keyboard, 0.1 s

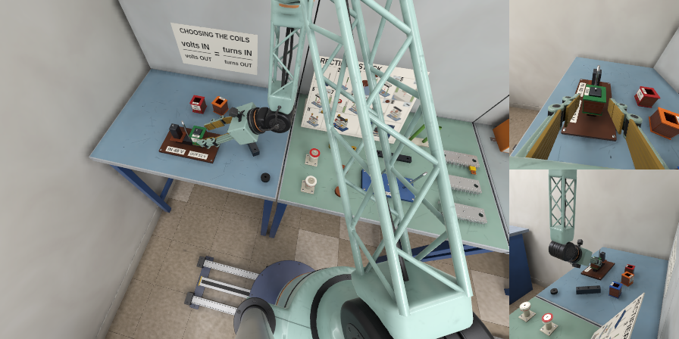R -194 716 549, -82 54 19, 23 0 97, 74. Camera 817, 0 88 47, 100 0 0

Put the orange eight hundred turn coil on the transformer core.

> d9 r6 w2 e1 l1 z6
